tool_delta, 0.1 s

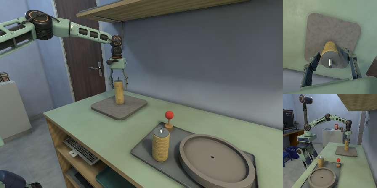R -151 249 817, 0 100 -1, -99 0 12, 80. Base. Camera 1232, 0 35 94, 100 1 0

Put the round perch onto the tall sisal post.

R500501500500500500507 B500500500
